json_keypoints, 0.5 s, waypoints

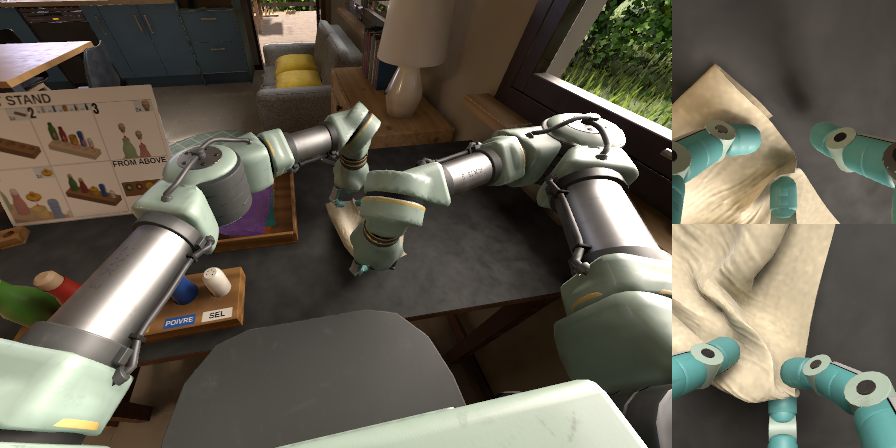R 370 -132 31, 21 -1 -98, -98 0 -21, 21, tips 0 -39 147, 8 2 145, -8 3 146. L 593 -140 18, 23 -4 -97, 97 -8 23, 36, tips 0 27 147, 22 -13 146, -22 -13 147. Base. Head -10 48. Camera 103 -16 478, 66 -11 -75, -17 -98 0
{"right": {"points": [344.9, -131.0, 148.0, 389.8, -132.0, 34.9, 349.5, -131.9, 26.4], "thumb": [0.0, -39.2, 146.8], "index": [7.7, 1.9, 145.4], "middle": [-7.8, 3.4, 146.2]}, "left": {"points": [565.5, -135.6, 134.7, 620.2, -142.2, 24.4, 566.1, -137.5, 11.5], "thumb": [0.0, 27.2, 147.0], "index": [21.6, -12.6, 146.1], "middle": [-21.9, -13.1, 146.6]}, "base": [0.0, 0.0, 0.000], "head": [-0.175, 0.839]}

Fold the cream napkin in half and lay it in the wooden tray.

{"right": {"points": [345.1, -130.8, 148.0, 382.7, -131.8, 33.3, 357.0, -131.8, 27.8], "thumb": [0.0, -39.3, 146.8], "index": [4.4, 2.3, 144.4], "middle": [-3.7, 2.1, 144.3]}, "left": {"points": [563.9, -136.7, 131.0, 611.2, -141.9, 19.0, 571.6, -138.5, 9.6], "thumb": [0.0, 18.0, 146.1], "index": [16.2, -9.3, 145.9], "middle": [-15.4, -8.9, 146.2]}, "base": [0.1, 0.1, 0.000], "head": [-0.176, 0.839]}
